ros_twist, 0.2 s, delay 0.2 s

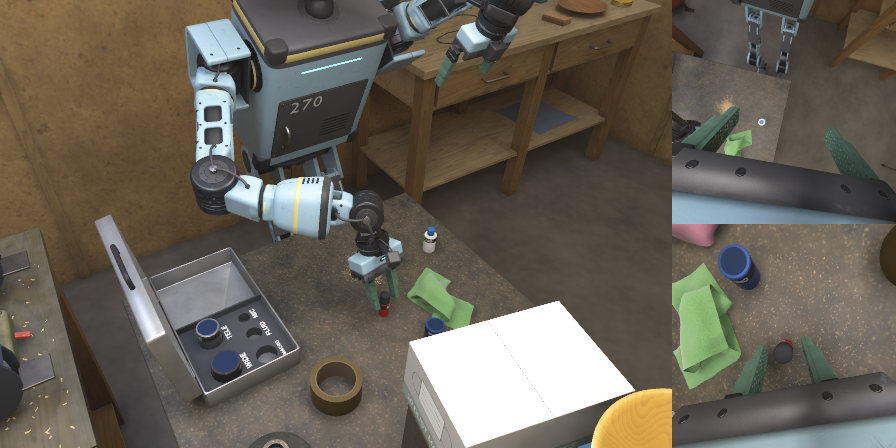R 611 -138 51, 33 4 -94, 14 -99 0, 45. L 464 134 443, -42 -1 -91, -1 100 -1, 110. Base. Camera 1238 -627 930, -66 39 -65, 51 86 0

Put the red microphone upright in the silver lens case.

right_twist: {linear: {x: 0.000, y: 0.000, z: 0.000}, angular: {x: 0.00, y: 0.00, z: 0.00}}
right_gripper: {position: 0.037}
left_twist: {linear: {x: 0.000, y: 0.000, z: 0.000}, angular: {x: 0.00, y: 0.00, z: 0.00}}
left_gripper: {position: 0.110}
cmd_vel: {linear: {x: 0.000, y: 0.000}, angular: {z: 0.00}}
